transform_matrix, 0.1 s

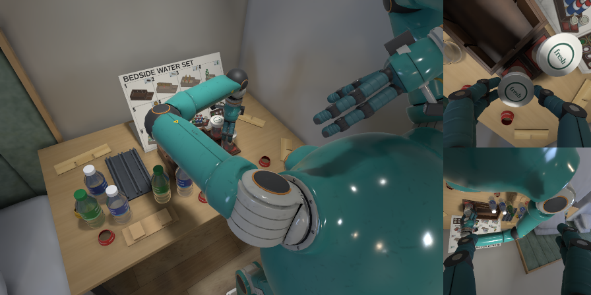R 107 92 525, 33 54 -78, -59 76 28, 126, tips 0 -75 146, 12 74 147, -12 74 147. L 480 64 104, 0 0 -100, 82 -57 0, 51, tips 0 34 145, 12 -33 146, -12 -35 147. Base. Camera -110 411 775, 58 -32 -75, -39 -92 9
right matrix: -0.739 -0.590 0.325 0.107 -0.367 0.757 0.540 0.092 -0.565 0.280 -0.776 0.525; gripper: 0.126; thumb: 0.000 -0.075 0.146; index: 0.012 0.074 0.147; middle: -0.012 0.074 0.147
left matrix: 0.573 0.819 -0.001 0.480 0.819 -0.573 -0.002 0.064 -0.003 0.000 -1.000 0.104; gripper: 0.051; thumb: 0.000 0.034 0.145; index: 0.012 -0.033 0.146; middle: -0.012 -0.035 0.147
base: 0.000 0.000 0.000

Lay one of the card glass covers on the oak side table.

left matrix: 0.573 0.819 -0.001 0.480 0.819 -0.573 -0.002 0.064 -0.003 0.000 -1.000 0.110; gripper: 0.036; thumb: 0.000 0.024 0.143; index: 0.012 -0.025 0.145; middle: -0.012 -0.026 0.146
